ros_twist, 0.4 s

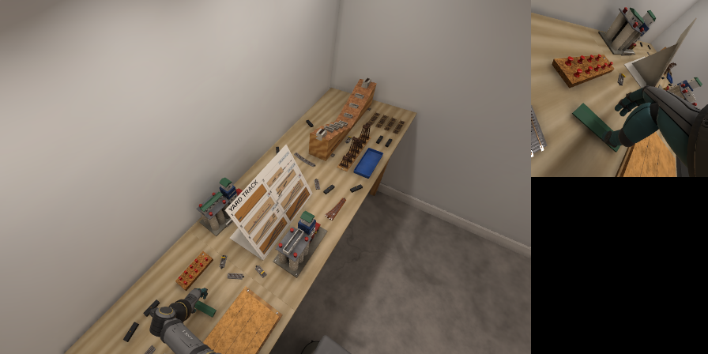R 596 80 62, 0 0 -100, 19 -98 0, 41, tips 13 13 105, 18 66 105, 3 66 105. Base. Camera 160 112 1091, 44 -48 -76, -80 -60 -8

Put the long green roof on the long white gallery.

twist: {linear: {x: 0.001, y: -0.001, z: -0.091}, angular: {x: 0.00, y: 0.00, z: 0.00}}
gripper: {position: 0.041}
thumb: {thumb_x: 0.000, thumb_y: 0.000, thumb_z: 0.000}
index: {index_x: 0.000, index_y: 0.000, index_z: 0.000}
middle: {middle_x: 0.000, middle_y: 0.000, middle_z: 0.000}
cmd_vel: {linear: {x: 0.000, y: 0.000}, angular: {z: 0.000}}
